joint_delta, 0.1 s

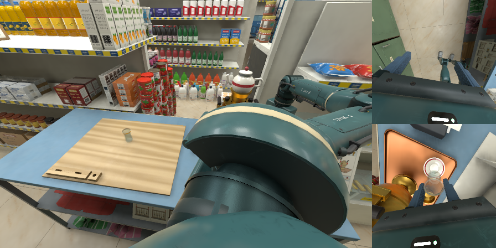R joints 89 137 -99 73 -86 80 62, -55 -731 972, 1 0 -100, -80 59 -1, 45. L joints -35 125 35 95 118 -83 24, 452 369 1134, 0 0 -100, 0 -100 0, 110. Torso joints 451. Base. Head -63 38. Camera 68 -77 1391, 36 -70 -62, -89 -46 0

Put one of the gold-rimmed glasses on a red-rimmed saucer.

R541488423481491445531495 L500500500500499500500500 B500500500 E501500
